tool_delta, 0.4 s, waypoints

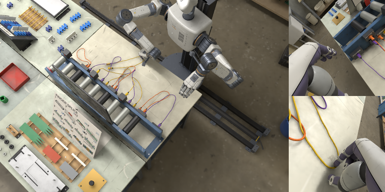R -63 1865 1070, 5 100 6, -76 0 65, 10, tips 15 29 124, 15 65 125, 7 44 74, -10 41 66, -21 39 59. L 206 1463 653, 0 100 0, 76 0 65, 96, tips 15 12 123, 21 -106 124, 4 -106 125, -13 -107 122, -28 -104 102. Base. Camera 1880, -3 93 38, 100 3 0

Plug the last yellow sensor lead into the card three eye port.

R463479504500500500499t500500500i500499500m500500500r500500500l500500500 L500500500 B500500500
